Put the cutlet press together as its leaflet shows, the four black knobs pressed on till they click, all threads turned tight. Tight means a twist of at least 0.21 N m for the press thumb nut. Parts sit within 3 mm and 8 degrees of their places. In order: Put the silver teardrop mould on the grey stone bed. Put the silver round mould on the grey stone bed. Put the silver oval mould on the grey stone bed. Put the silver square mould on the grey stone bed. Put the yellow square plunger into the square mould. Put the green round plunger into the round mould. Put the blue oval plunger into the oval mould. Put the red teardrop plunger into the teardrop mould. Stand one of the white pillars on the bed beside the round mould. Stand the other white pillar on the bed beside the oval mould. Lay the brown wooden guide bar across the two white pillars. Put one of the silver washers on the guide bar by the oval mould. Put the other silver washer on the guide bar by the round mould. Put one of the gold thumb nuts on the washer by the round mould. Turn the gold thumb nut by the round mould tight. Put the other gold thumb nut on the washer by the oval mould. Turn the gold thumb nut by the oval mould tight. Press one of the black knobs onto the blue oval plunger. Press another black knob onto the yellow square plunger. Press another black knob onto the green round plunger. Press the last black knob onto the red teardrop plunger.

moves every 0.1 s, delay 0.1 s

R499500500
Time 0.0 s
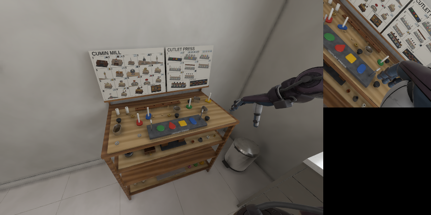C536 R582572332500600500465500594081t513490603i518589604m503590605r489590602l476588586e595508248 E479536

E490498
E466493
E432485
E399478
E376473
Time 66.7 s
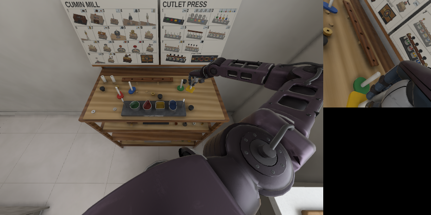C557 R542622368500600501439500579004t513529605i520543605m505547606r492535549l482534545e597555302 E470557

R447492469499485500500
R447492469500485500500e490496514
R447493469500485500500
R448493469500484501500
R448497469499484501500
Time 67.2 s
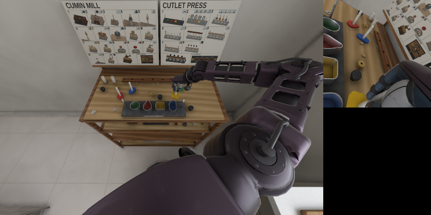C557 R517620354500600501421500561004t513529605i520543605m505547606r492535549l482534545e591555309 E470557

R449501470499485500500
R457507475500488500500
R470514482500491500500t500507498i499497499r500501499l500500499
R484515490
Re492492508
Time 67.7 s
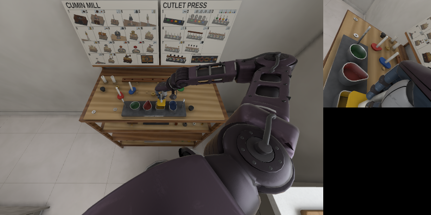C557 R500624343500600500411500545004t512529605i520543605m505547606r492536549l482534544e582557318 E470557

R499502498
hold
hold
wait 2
R500500500
R501500501
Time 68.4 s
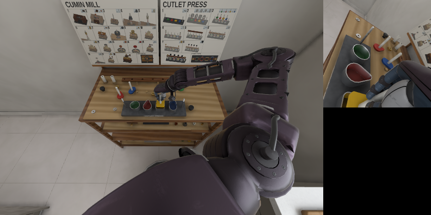C557 R499624343500600500411500545004t512529605i520543605m505547606r492536549l482534544e581554319 E470557

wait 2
R499500499
hold
R499500499500499500500
R498501498500498501500
R498502497501497501500
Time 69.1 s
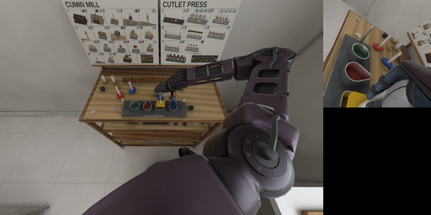C557 R500624344500600500411500545004t512529605i520543605m505547606r492536549l482534544e581554319 E470557

R498503496501496501500
R498503496501496501500
hold
R499502498
R499506499
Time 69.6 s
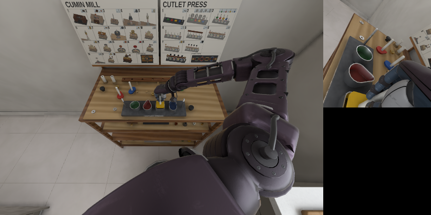C557 R499625343498600501408498540004t512529605i520543605m505547606r492536549l482534544e581555319 E470557

R499512499
R499517499
R499518499
R499513499
hold
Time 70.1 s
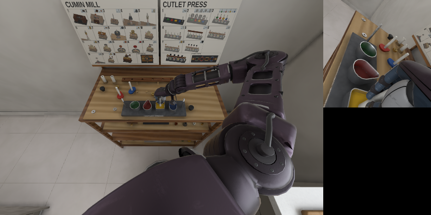C557 R499632343498600501408498540004t512529605i520543605m505547606r492536549l482534544e579558321 E470557

Rt499507498m500495497
hold
hold
Rt500504499i500499500m500497499
Rt501500500i500501500m500500501
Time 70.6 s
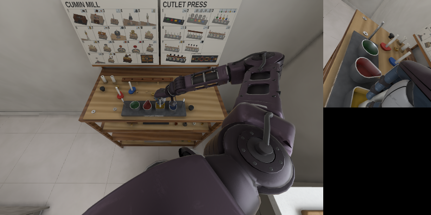C557 R499633342498600501408498540004t512529605i520543606m505548605r492536549l482534544e579558321 E470557

Rt500498500i500502500m500502500
Rt500496500i500504500m500504500
Rt500490499i500513499m500510499r500500501l500500501
Rt500483499i500523499m500519499l500499503
Rt501488500i500519500m500514500r500498503
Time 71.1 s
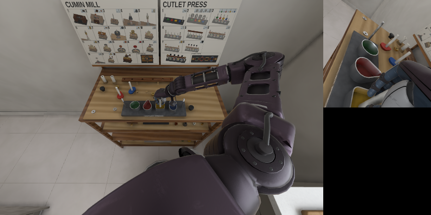C557 R499633343498600501408498540024t512520604i520555605m505558605r492536549l481534545e579558321 E470557

Ri500511500m500508500r500498503
Rr500499503l501500501
Rl501500501
Rr500500502l501500501
Rl500500501
R499494499r500500502l500500501
R500484500r500500502l500500501
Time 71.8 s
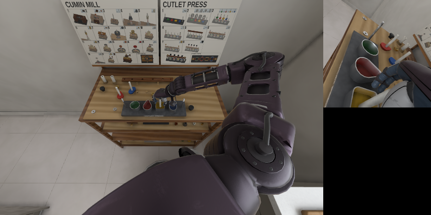C557 R499633343498600501408498540041t513513605i520566605m505566605r492534554l482533548e579558321 E470557

R501470501l500500501e509485495
R503458503500501500500l500500501
R506450507
R511448512500502500500
R517455521500504499500
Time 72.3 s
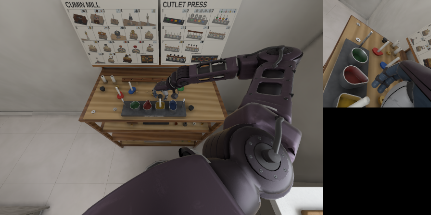C557 R501615345498600501409498541041t513513605i520566605m505566605r492534555l482533550e585551316 E470557

R525466531499506499500
R530482538499507499500
R533497541500508500500
R534509542500508499500
R534517541500508499500
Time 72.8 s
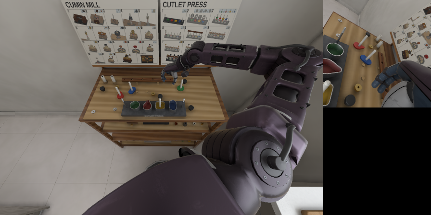C557 R513604359499600501413498550041t513513605i520566605m505566605r492534555l482533550e589550312 E470557

R533521540500507499500
R532523540500507499500e491502507
R530525537500507499500e488503511
R528528535501507499500e486505512
R523529527501506500500
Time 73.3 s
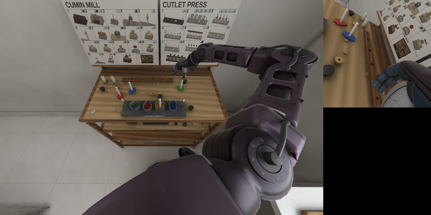C557 R531615381499600499421500561041t513513605i520566605m505566605r492534555l482533550e584552316 E470557

R515526518501504500500
R507520508
R501510502
hold
hold
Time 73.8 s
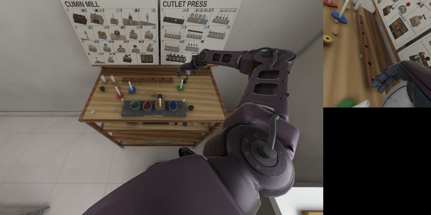C557 R536625388499600500423499564041t513513605i520566605m505566605r492534555l482533550e581555319 E470557

hold
hold
hold
R499499498
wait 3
R499507499t500505500i500495500m500495500
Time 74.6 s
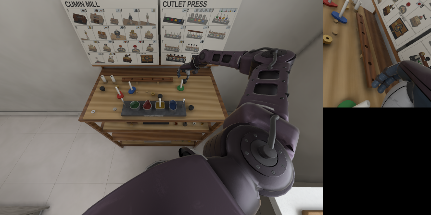C557 R536625388499600500423499564041t513513605i520566605m505566605r492534555l482533550e581555319 E470557

R500516499
R500523499t500505500i500495500m500495500
R499525500t500505500i500495500m500495500
R499524500t500505500i500495500m500495500
R499521500t500505500i500495500m500495500
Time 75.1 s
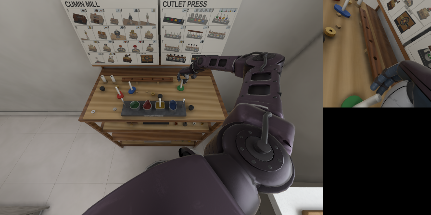C557 R536635388499600500423500564026t513520605i520558605m505558605r492534555l482533550e578560321 E470557

R500513499t500505500i500495500m500495500
Rt500505500i500495500m500495500
R499500498500500499500t499505500i500495500m500495500
R499499498t499505500i500495500m500495500
Rt500505500i500495500m500495500
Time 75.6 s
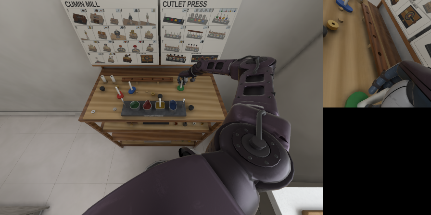C557 R536639388500600500423500564012t512527605i520551605m505551605r492534555l482533550e577562321 E470557

Rt500506500i500495500m500495500
Rt500506500i500495500m500494500
Rt500501500i500494500m500500499
Rt500506498i499498499m500497498
Rt501510496i498497498m500496497r500500498l501500498
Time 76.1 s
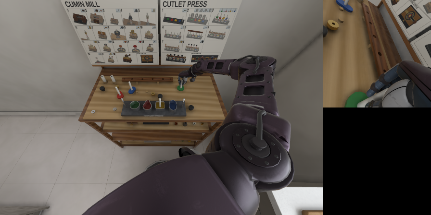C557 R536638388500600500423500564006t512529606i521546606m505548606r492534555l482533550e577562321 E470557

Rt501509497i499499498
R498494499t501506498m500496499r500500497
R497484498l500500498
R489476493i499497499r500500498e507483496
R479474486m499496498r500501498l500501499e507479496
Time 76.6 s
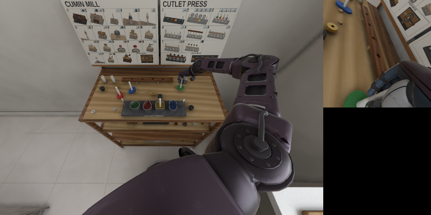C557 R535634387500600500423500564005t513530605i520547605m506548606r492534552l482533547e578559320 E470557

R468477480e505482497
R459481475t500507498l500501499e502489499
R454486472t500508498r500500499e498494500
R451488471i499496499r500500498l500500499
R450490471l500500499
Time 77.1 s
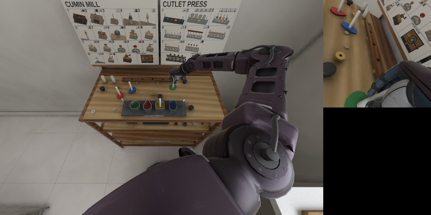C557 R519626377500600500423500564005t513530605i520547605m505548606r492535551l482534546e579553320 E470557

R450491470m500496498
R450491470
R450491469
R450491470e474498514
R450491469500500501500e469498515
